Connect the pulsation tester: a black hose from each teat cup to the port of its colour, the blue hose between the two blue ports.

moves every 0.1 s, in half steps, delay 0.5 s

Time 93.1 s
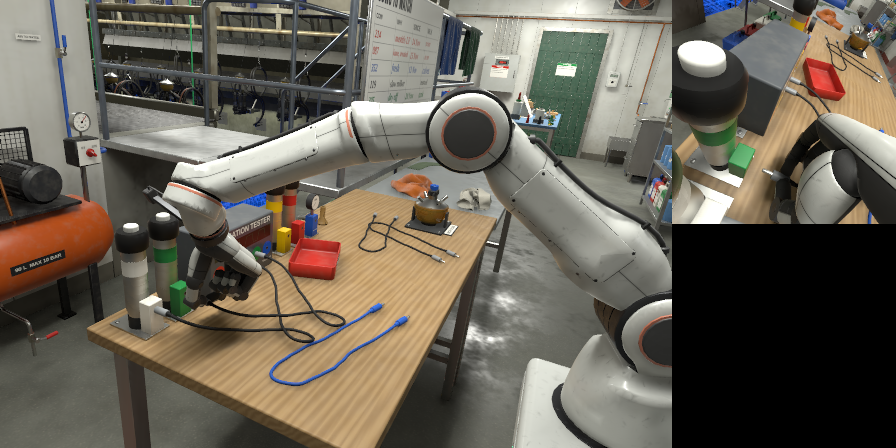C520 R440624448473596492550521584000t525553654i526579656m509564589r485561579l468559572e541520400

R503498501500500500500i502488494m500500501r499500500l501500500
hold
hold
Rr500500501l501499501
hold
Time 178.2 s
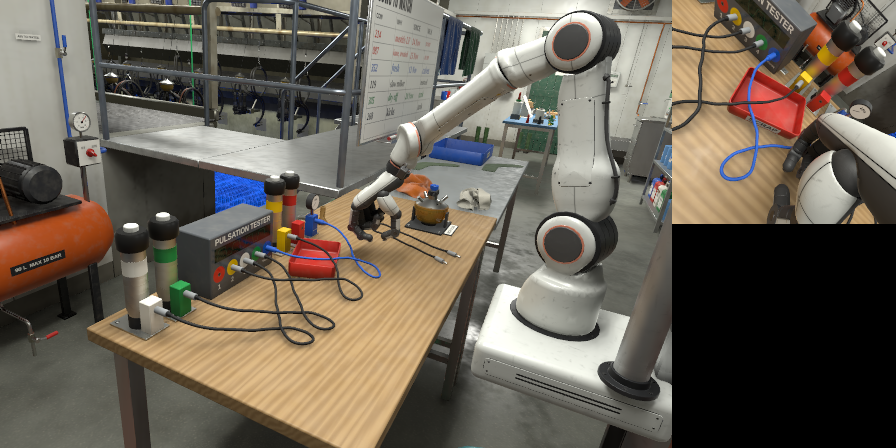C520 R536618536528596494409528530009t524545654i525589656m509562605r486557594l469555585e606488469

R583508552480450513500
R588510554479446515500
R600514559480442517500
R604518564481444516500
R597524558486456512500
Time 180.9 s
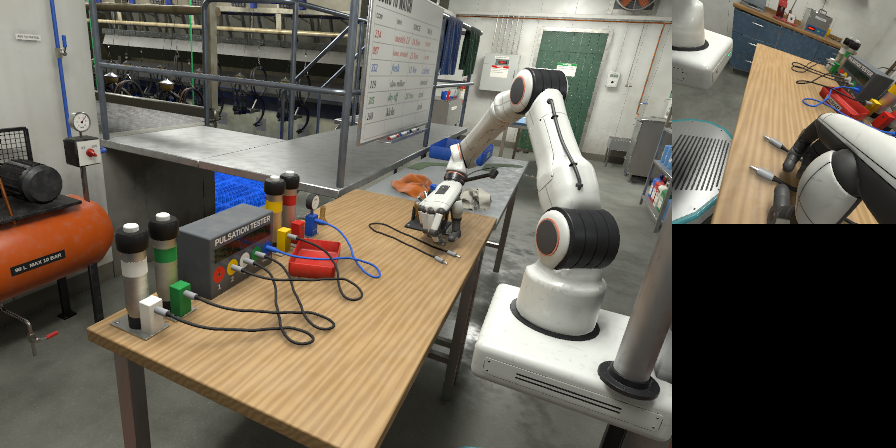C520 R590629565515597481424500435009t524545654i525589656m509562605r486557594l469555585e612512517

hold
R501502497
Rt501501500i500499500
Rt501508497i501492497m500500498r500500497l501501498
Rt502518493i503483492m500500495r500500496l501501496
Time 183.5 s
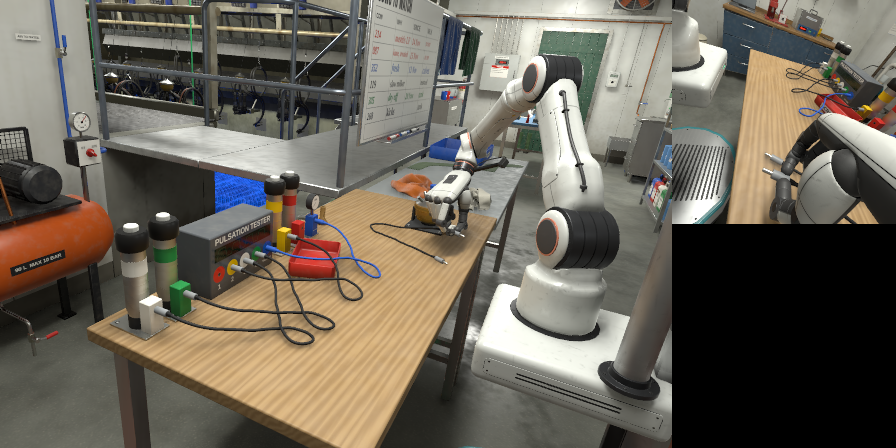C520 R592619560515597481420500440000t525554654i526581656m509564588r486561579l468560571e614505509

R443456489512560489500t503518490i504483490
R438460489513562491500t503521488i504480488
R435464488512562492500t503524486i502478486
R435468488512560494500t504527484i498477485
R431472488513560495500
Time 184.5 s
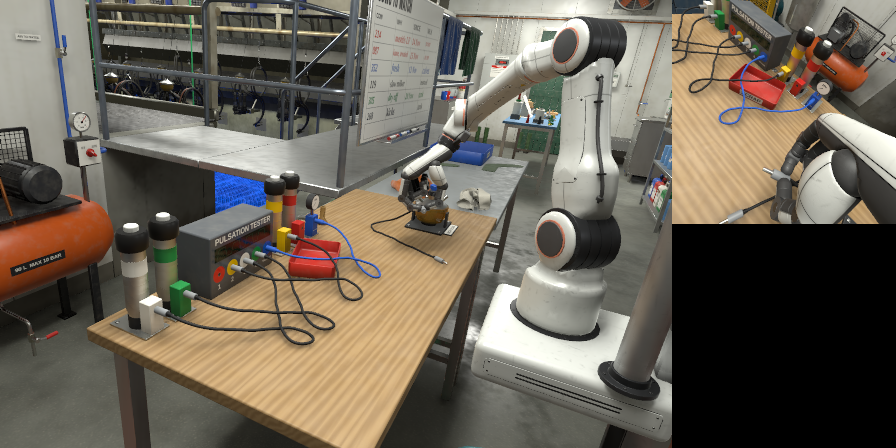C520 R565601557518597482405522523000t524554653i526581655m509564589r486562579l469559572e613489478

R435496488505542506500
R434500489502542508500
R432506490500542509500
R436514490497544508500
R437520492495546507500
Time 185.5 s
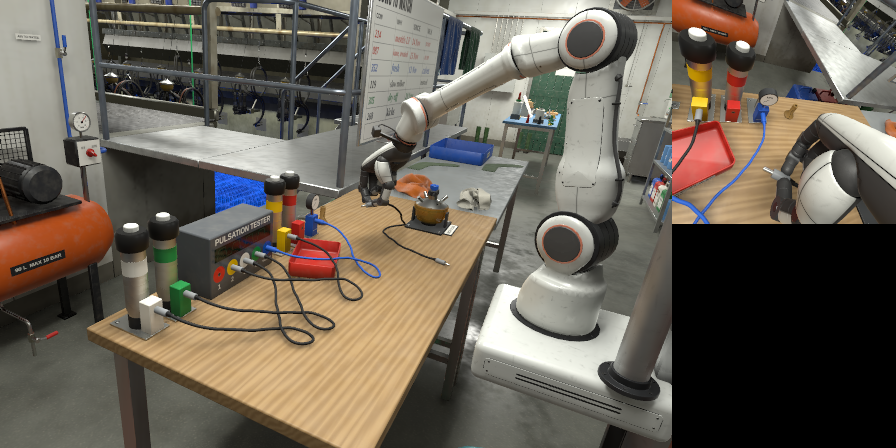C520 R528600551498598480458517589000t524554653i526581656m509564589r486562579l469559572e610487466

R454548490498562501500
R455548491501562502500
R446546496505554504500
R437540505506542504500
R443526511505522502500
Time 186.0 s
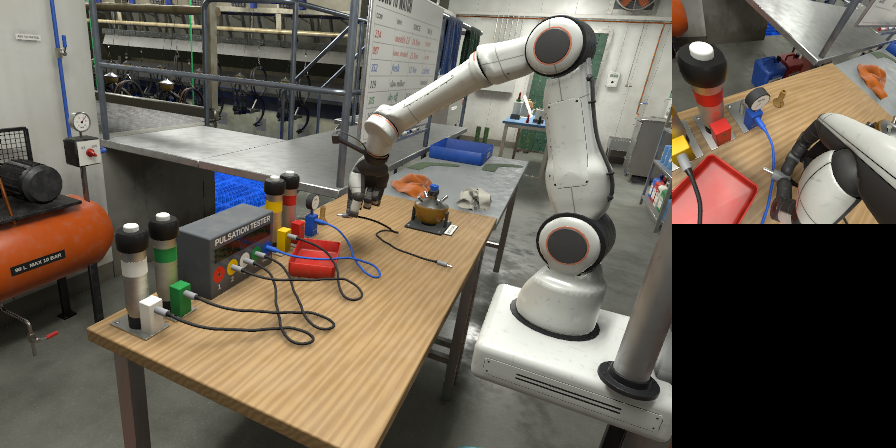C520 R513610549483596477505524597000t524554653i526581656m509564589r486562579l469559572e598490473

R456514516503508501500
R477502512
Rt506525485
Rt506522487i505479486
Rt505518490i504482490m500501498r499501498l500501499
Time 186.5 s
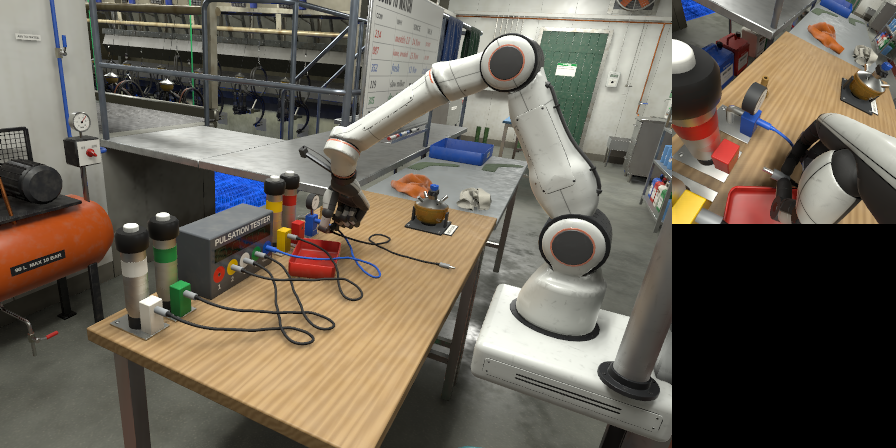C520 R497622550473596490549522584000t524554653i526581656m509564589r486562579l469559572e580499479

Rt503514493i503486492l500501498
Rt502511495i502490495l500501499
R503498501m500500501r500499500l501499500
R504498503m500499501r500500501l501499501
hold
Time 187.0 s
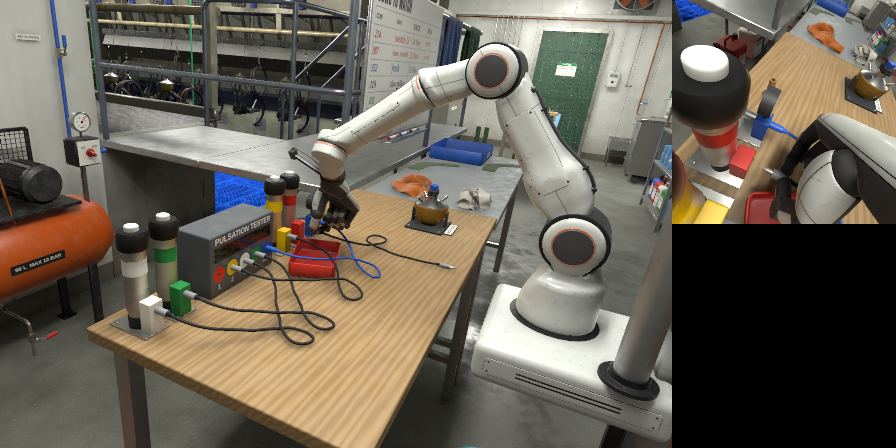C520 R493623552473596491550522584000t525554653i526580655m509564589r486562579l469559572e574502481

hold
hold
R496500502
R489500505
R485502505
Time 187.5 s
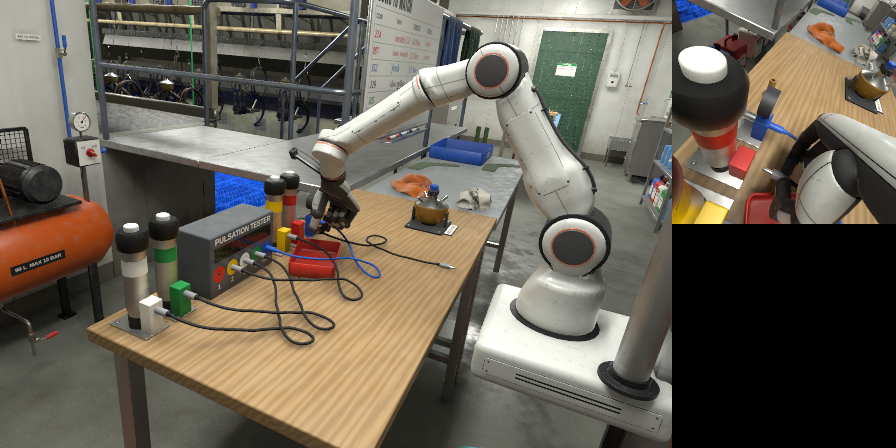C520 R493623552473596491550522584000t525554654i526581656m509564588r486561578l468560571e575502481

R487502505
R489500505
R493498504
R495498503
R496498502
R498498501
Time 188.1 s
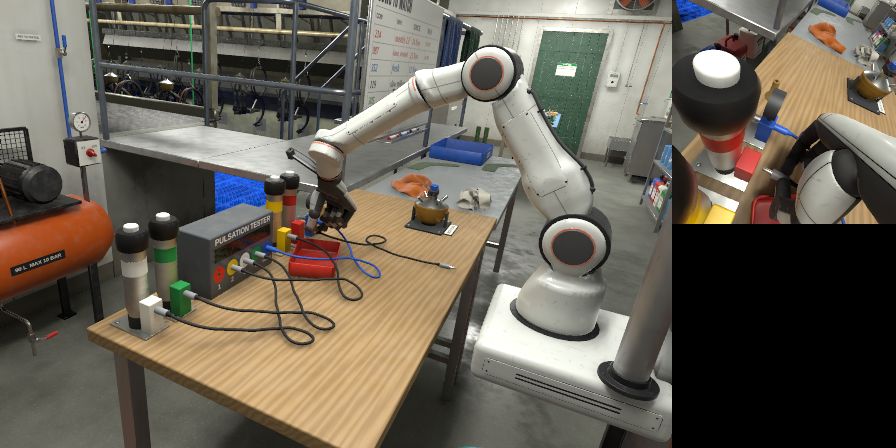C520 R491624553473596491550522584000t525554654i526581656m509564588r486562579l468560571e573504482

R500498500
R500498500
hold
hold
R496498505
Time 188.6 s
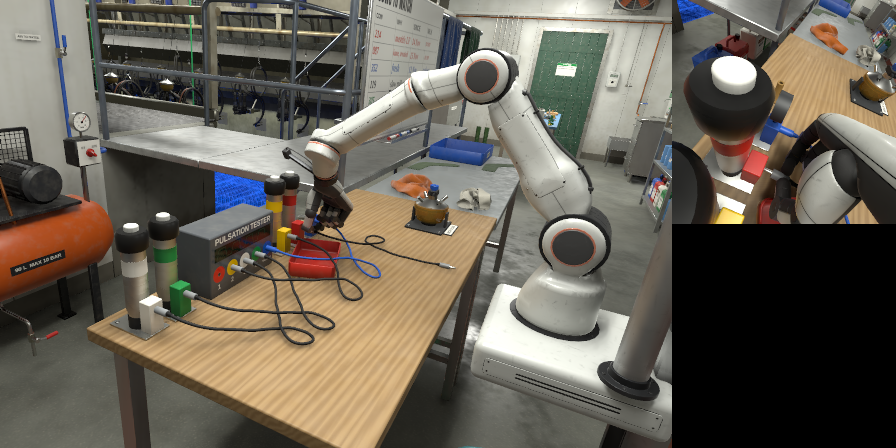C520 R488624554473596491550522584000t525554654i526581656m509564588r486562579l468560571e571505483

R490498507
R488498506t503512494i502488493m500500501l501500501
R483496506t504515492i503485491
R480496506t505518490i504482489
R482496505t505521489i504480488
R480494506t506523487i505477485
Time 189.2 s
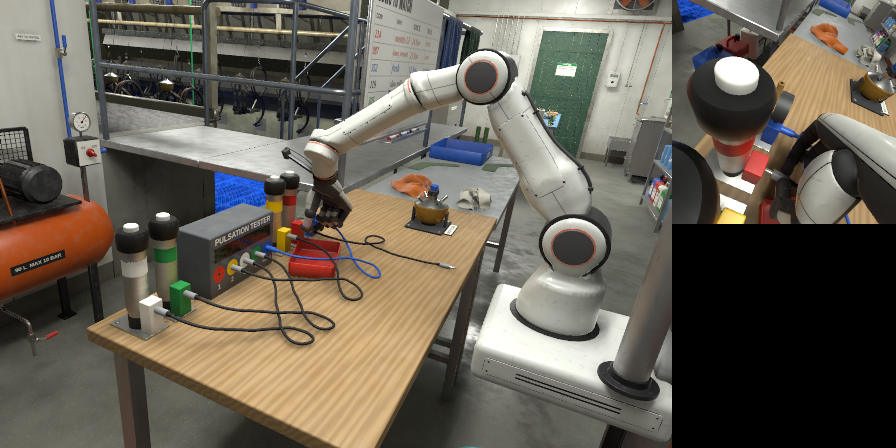C520 R488624554473596491550522584000t525554654i526581656m509564588r486562579l468560571e571506483

R479496506t505525485i505475484
R476496506
R476496506
R476496506
R481496503
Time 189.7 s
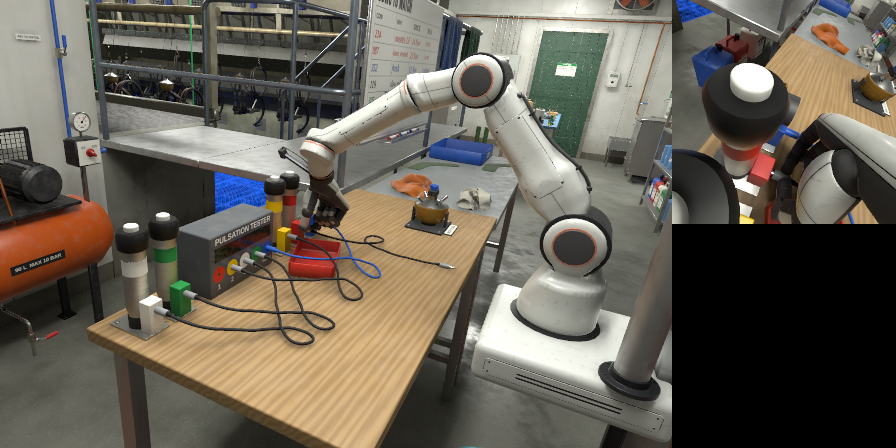C520 R485624555473596491550522584000t523554653i526581656m509564589r486562579l469560572e569508484

hold
R481496503
hold
hold
R491496500502496499500t504513494i502486493
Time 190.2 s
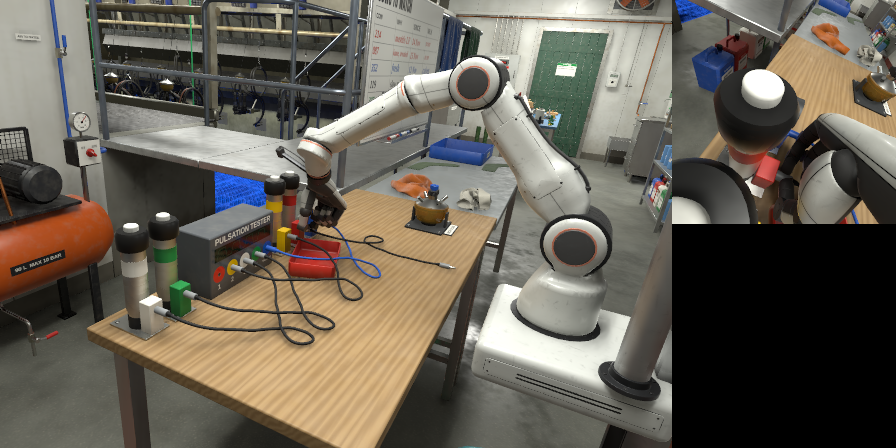C520 R484624556473596491551522583000t521555653i527582656m509564589r486562579l469560572e568509485

R501498497t501500500i500499500l500500501
R501498497t500499500i500501500l500500501
R501500497t500498500i500501500l501500500
Rt500498499i500501499l501500500
R503498496t500497500i500502500
R512486494500498500500t501493501i499505500m500498506r500498505l501497503
R528472488502494499500t503493501i499506500m500497510r500499506l500498504
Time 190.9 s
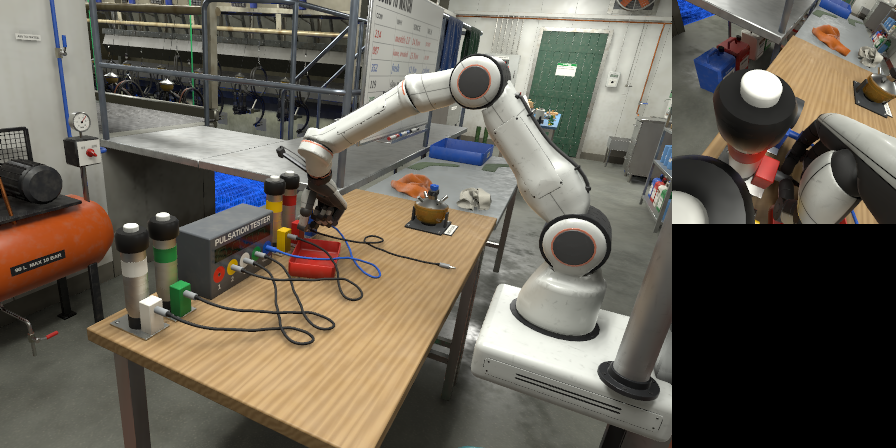C520 R484624556473596492550522584000t521555653i526583656m509564589r486562579l468560572e568508485

R545464484506484499500t503495501i499504500m500497511r500498505l501497508
R559468483513470498500i499500500m500500509r500496506l501499505
R559480488518454495500t501499501m499501506r500497506
R552494491521442492500m500500503r500500503l501500502
R546500492520438490500i500499500m500500502r500500503l501500502
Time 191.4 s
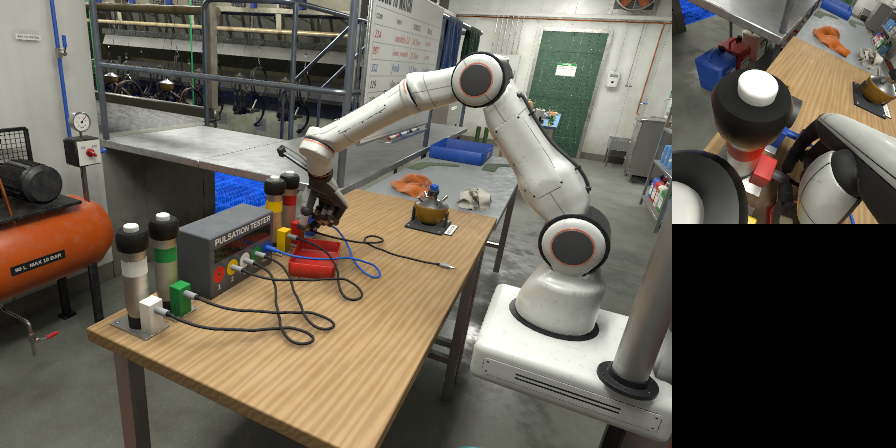C520 R485622555473596491549521585005t521549653i526587656m509563592r486560582l469558574e569507484

R544502493520438490500r500500503l500500502
R544500493520436490500m500501502r500500503l500500503
R548500493518436491500r500500503
R557500493513434495500
R564502494509434500500l501499501
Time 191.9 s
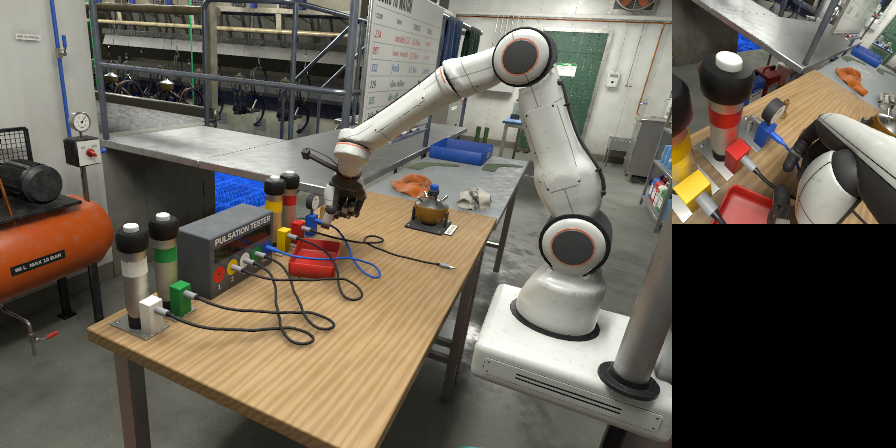C520 R500617552480598496512507599009t524545654i525589656m509561604r486558590l469556581e584496476

R573502494509434504500
R580500493510434506500
R575500493512436505500
R566502493513436500500
R560502494513434495500
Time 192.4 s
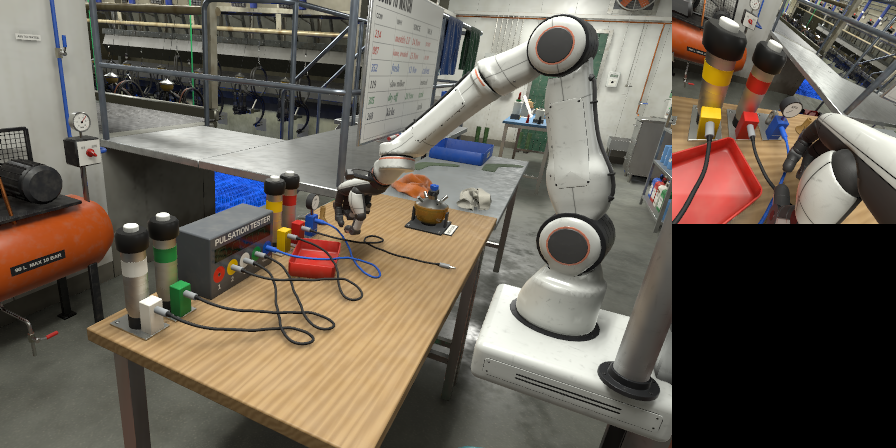C520 R513618550488599501452493587009t524545655i525589656m509562606r486557594l469556584e598490472

R556502496512434492500
R557502498511434490500
R555502499505434488500
R555502499502434486500
R556504500498434483500
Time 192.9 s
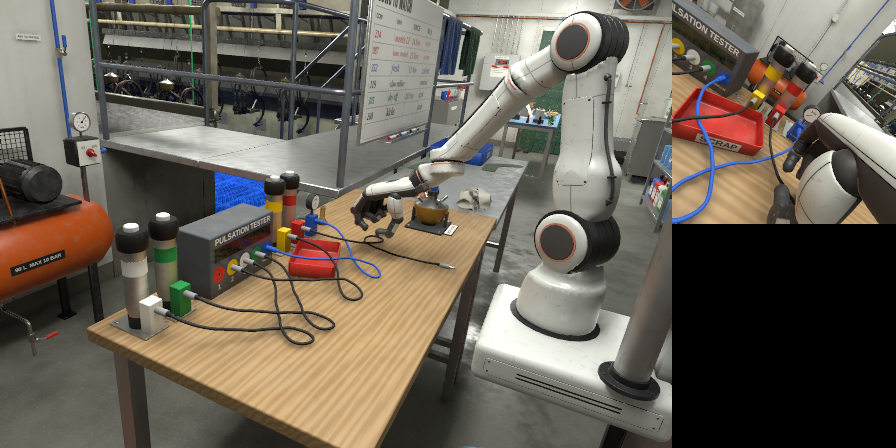C520 R531618548484599505410483541009t524545655i525589656m509562606r486557594l470555585e609488471

R555506501494434480500
R550508501494436479500
R550508501494436479500
R549510500491436478500
R547512499488438477500
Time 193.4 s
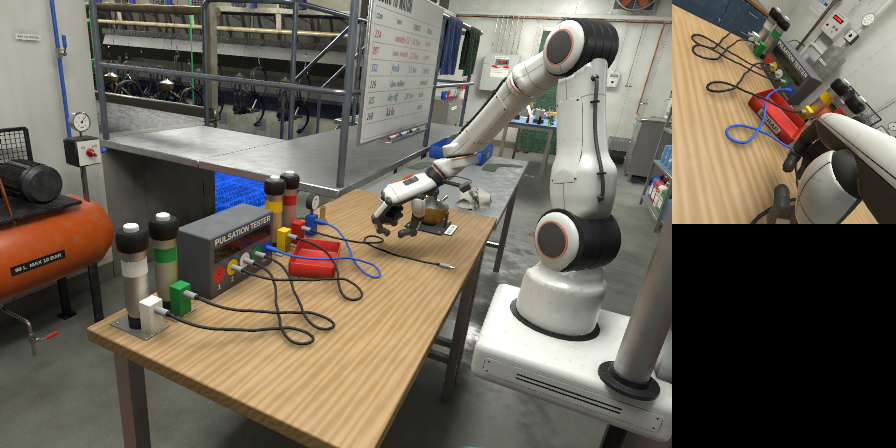C520 R547618546490599505403491478009t524545655i525589656m509562606r486557594l470555585e610490479

R547516499486438478500
R547520499486446480500
R546528497486458482500
R534534496492478488500
R519532497495494496500
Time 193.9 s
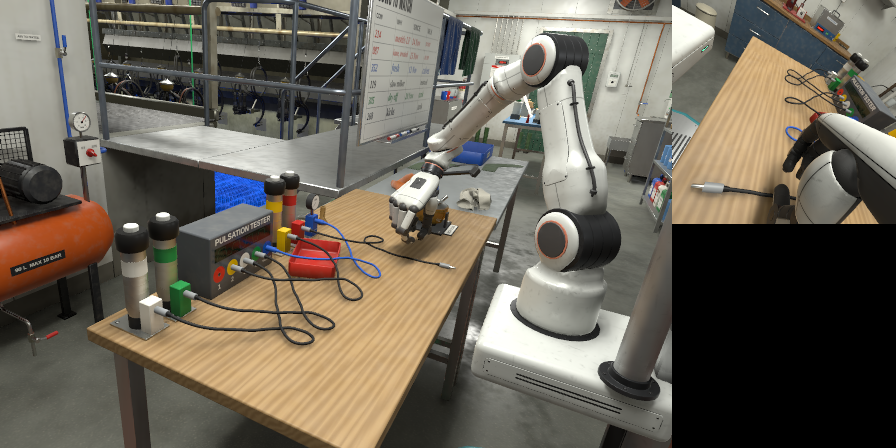C520 R562621545507600497433503426009t524545655i525589656m509562606r486557594l470555585e605496493

R507520496
hold
R497500499
hold
hold
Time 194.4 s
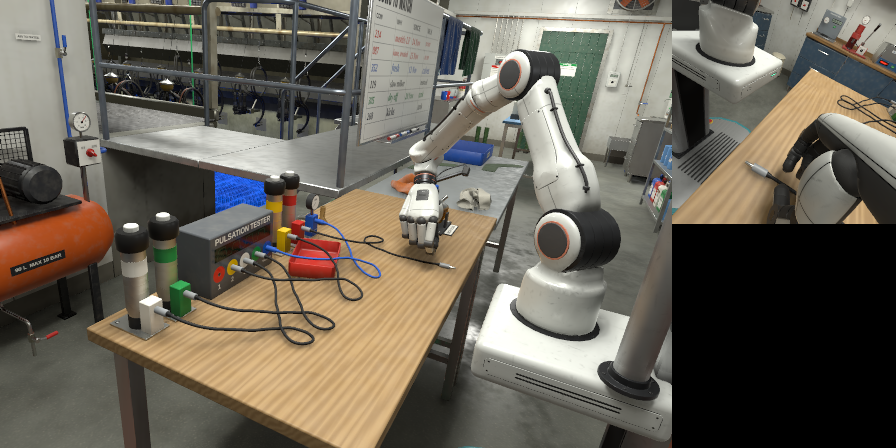C520 R575627543522597492465500406009t524545655i525589656m509562606r486557594l470555585e599504504

hold
hold
R499500498
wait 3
R509500491500504500500
R517500485500508500500
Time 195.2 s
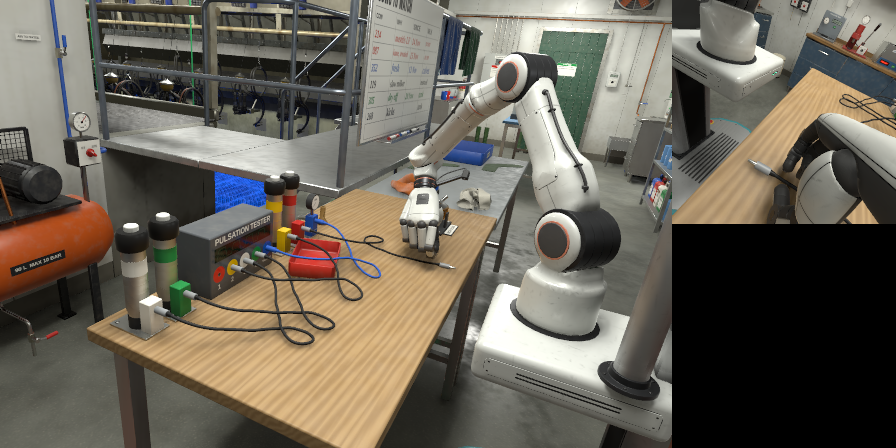C520 R575629543522597492465500406009t524545655i525589656m509562606r486557594l470555585e598505506

R525502478500510500500
R527506477500512500500
R522516482500508500500
R512526489
R507526492
R504520495
R501510497
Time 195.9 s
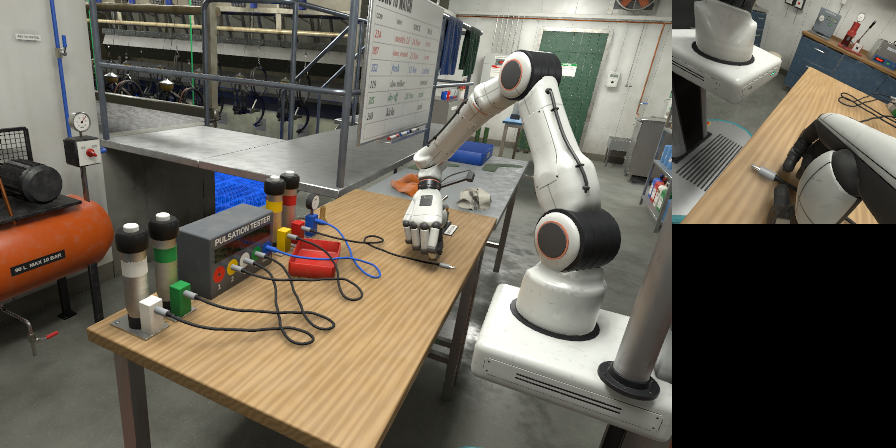C520 R578630540522597490460500408009t524545655i525589656m509562606r486557594l470555585e600503504

R501502497
Rt500504501i500496501
hold
Ri500496501
Rt500503500i501495500
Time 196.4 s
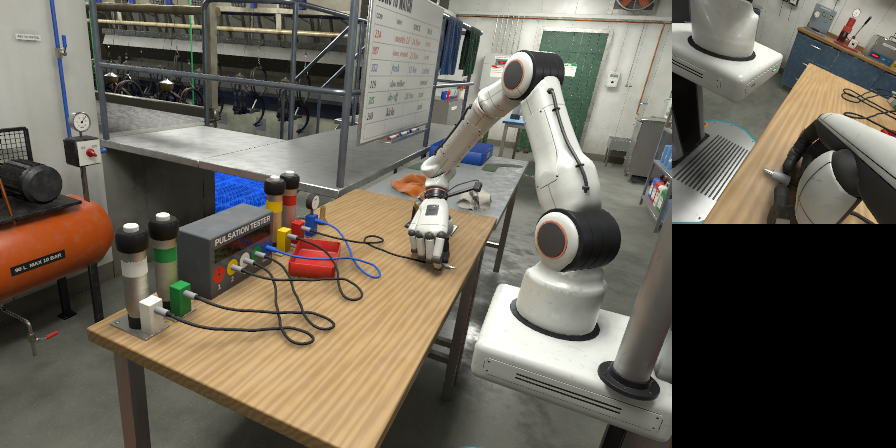C520 R581636537522597489457500410009t524545654i525589656m509562606r486557594l470555585e601504505

Ri501495500
Rt500502500i501495500
Rt500502498i500496498m500500499r500500499l500500499
Rt502514493i502487492m500500496r500500496l500501497
Rt503524487i504478486m500499495l501501496
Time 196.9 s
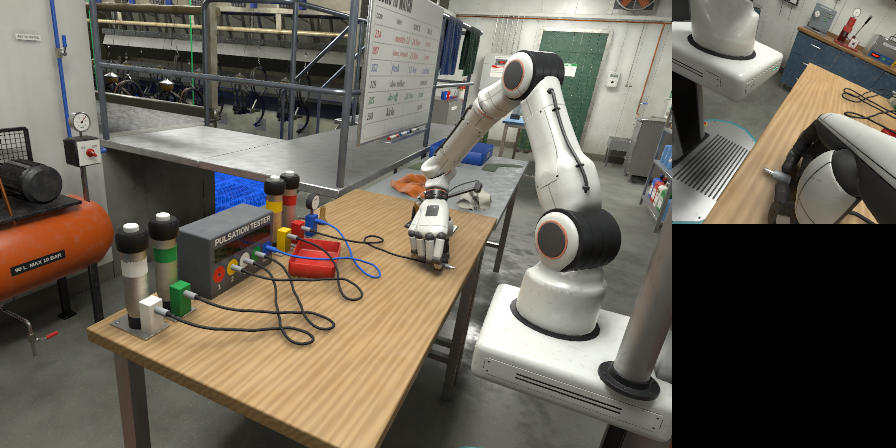C520 R581636537522597490457500410003t524549654i525584657m509562606r486557594l470555585e601504505

Rt504526486i505476485m500500495r500500496l501501496
R500490500t503523488i504478487m500500495r500500496l501501496
R501472497t503519491i503482490m500500495r500500496
R501450497t502515493i502486493m500500496r500501496l501501497
R501430497t502512495i502490495m500500496r500501496l500501497
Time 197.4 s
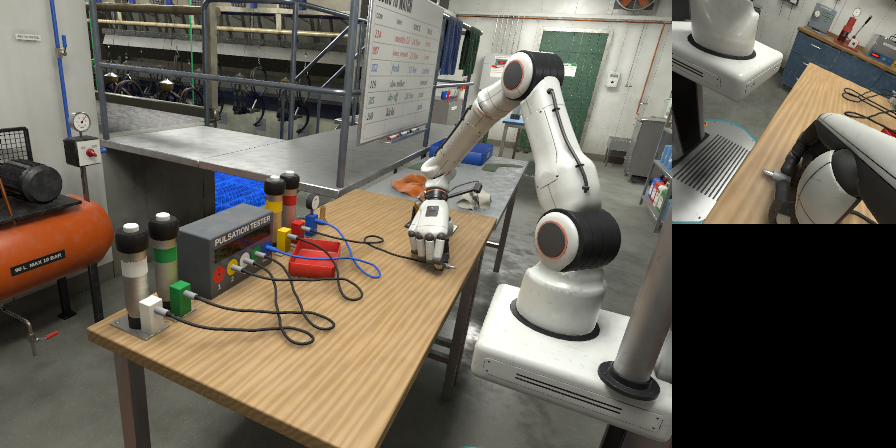C520 R581636537522597490457500410000t525552653i526580655m509562603r486557592l469556583e601504505

R500414500t503515493i503487493m500500496r500501496l500501497
R502404499t503518491i503484491m500500496r499501496l500501497
R502414499t503520489i502481489m500501496r499501496l500501497
R502440499t504523487i502479486r499501497
R499466498t505526485i499477485m500502498r500502498
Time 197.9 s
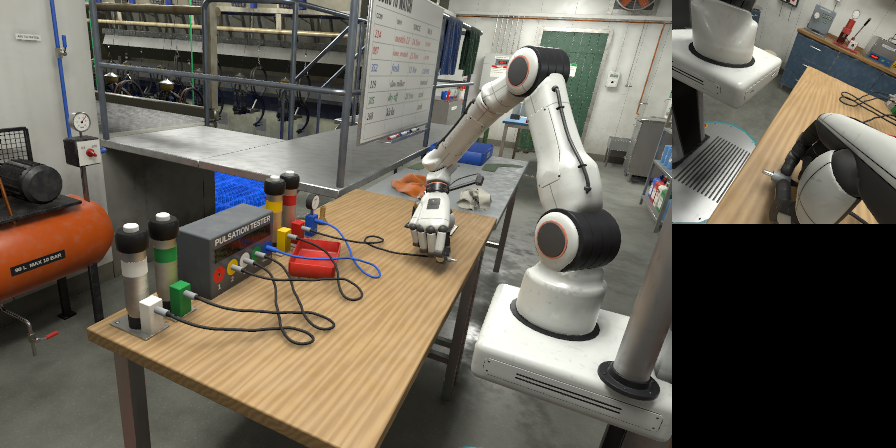C520 R581629537522597490457500410000t524552654i526579656m509562596r486557586l470558577e602502502

Rt506527484i502476484
R502498499r500502499
hold
hold
hold
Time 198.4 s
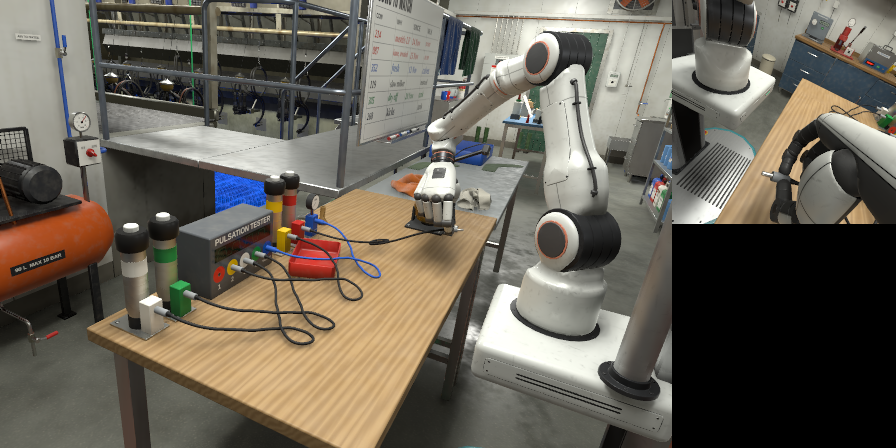C520 R581608537521597490457500410000t524552654i527579655m509563590r486559580l469559573e606495492

R489484492500502500500
R477466485503504501500
R462444474505510502500
R451428466509518504500t505525486i505477486
R442412460511526508500t505521489i504481489m500500499r499501499l500501499
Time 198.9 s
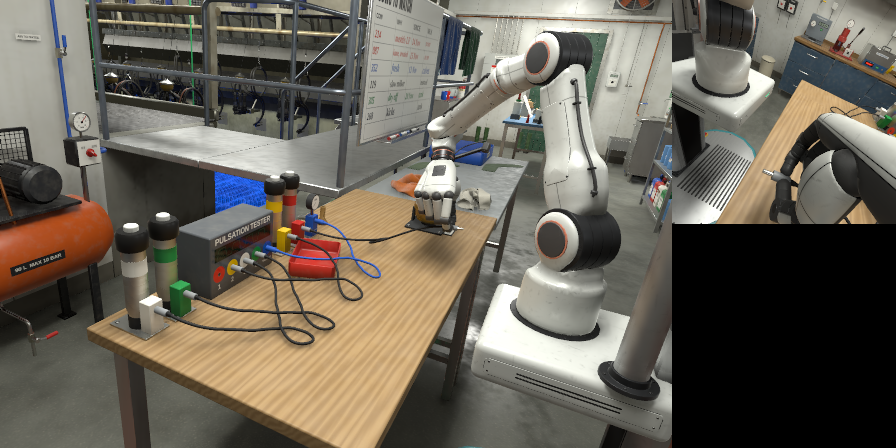C520 R582607537522597490457500410000t524553653i526579656m509564589r486560579l469559572e606495492

R432398454513532512500t505523487i505479487
R427400450513534516500t505526485i505477485
R424406447510534520500t505527484i506476484l501499500
R415418443506534521500m500500501
R407436442502532521500
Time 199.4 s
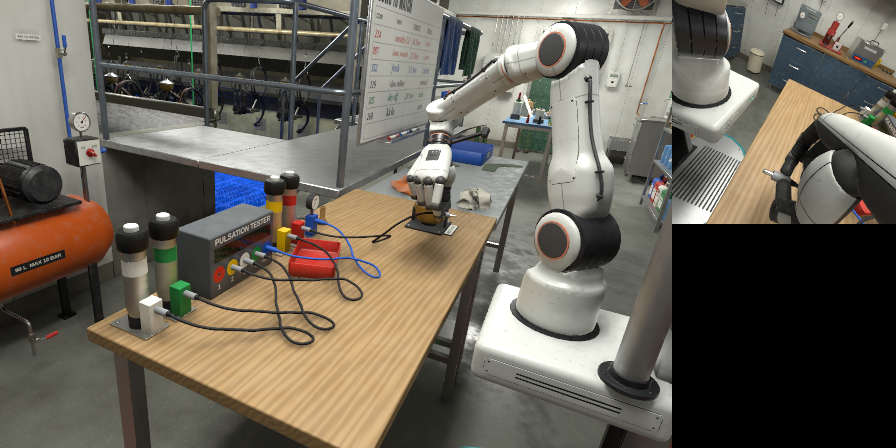C520 R572594532519598493448504414000t524552654i526579656m509564589r486561579l469559572e608491482

R396456437496530522500
R393474436492528524500
R389488436488528524500
R390496435485530523500
R388500434481534523500
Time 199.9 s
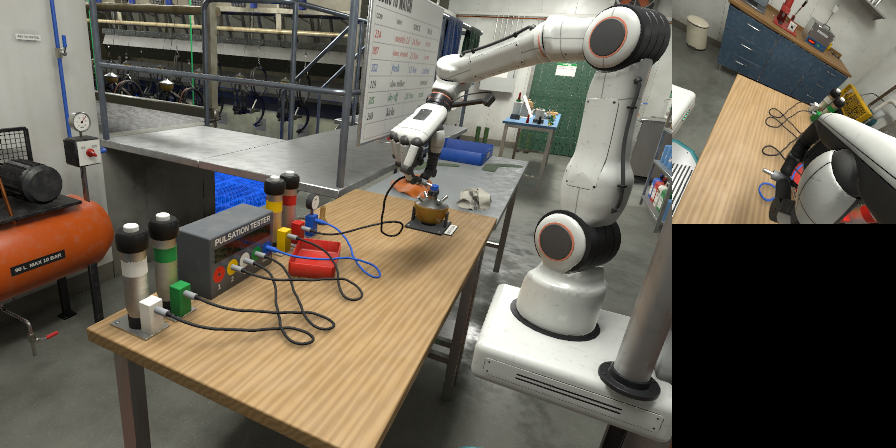C520 R550570519504600500424503435000t525553653i526579656m509564588r485561579l469559572e617486458

R390502435476538523500
R398512440473544523500
R407524446472550519500
R424534456472554515500
R435542461473558509500
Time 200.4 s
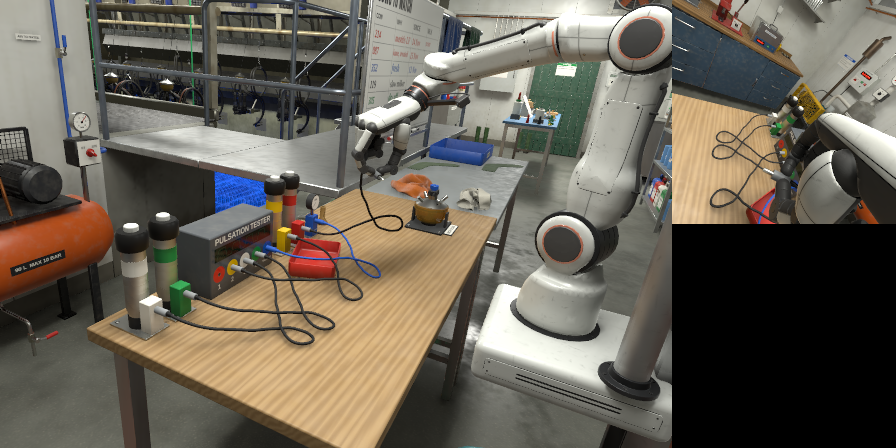C520 R519565501486599492411484458000t525553653i526579656m509564589r485561579l469559572e623486450

R448548468478558505500
R455554469482558500500
R462556474488556495500
R466552477495554491500
R468552478496554488500
